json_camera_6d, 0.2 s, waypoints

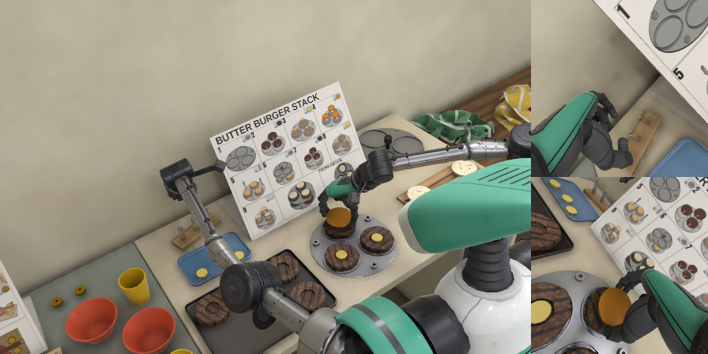R 197 103 1388, 12 76 64, -83 -28 49, 65, tips 15 8 125, 24 88 126, 6 88 126, -10 41 61, -21 39 56. L -195 75 1399, 11 76 64, 29 59 -76, 22, tips 17 -21 106, 16 -73 108, 6 -43 74, -10 -40 66, -21 -39 60. Base. Camera 1038, -11 -76 -64
{"right": {"position": [0.197, 0.103, 1.388], "rotation": [-0.548, 0.589, -0.594, -0.828, -0.280, 0.486], "gripper": 0.065, "thumb": [0.015, 0.008, 0.125], "index": [0.024, 0.088, 0.126], "middle": [0.006, 0.088, 0.126], "ring": [-0.010, 0.041, 0.061], "little": [-0.021, 0.039, 0.056]}, "left": {"position": [-0.195, 0.075, 1.399], "rotation": [0.951, -0.267, 0.153, 0.287, 0.587, -0.757], "gripper": 0.022, "thumb": [0.017, -0.021, 0.106], "index": [0.016, -0.073, 0.108], "middle": [0.006, -0.043, 0.074], "ring": [-0.010, -0.040, 0.066], "little": [-0.021, -0.039, 0.060]}, "base": [0.000, 0.000, 0.000]}

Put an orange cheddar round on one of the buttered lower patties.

{"right": {"position": [0.196, 0.105, 1.387], "rotation": [-0.548, 0.589, -0.594, -0.828, -0.281, 0.485], "gripper": 0.051, "thumb": [0.015, 0.012, 0.125], "index": [0.024, 0.087, 0.126], "middle": [0.006, 0.085, 0.125], "ring": [-0.010, 0.041, 0.061], "little": [-0.021, 0.039, 0.056]}, "left": {"position": [-0.196, 0.075, 1.399], "rotation": [0.951, -0.268, 0.153, 0.287, 0.588, -0.756], "gripper": 0.022, "thumb": [0.017, -0.021, 0.106], "index": [0.016, -0.073, 0.108], "middle": [0.007, -0.043, 0.074], "ring": [-0.010, -0.041, 0.066], "little": [-0.021, -0.039, 0.060]}, "base": [0.000, 0.000, 0.000]}
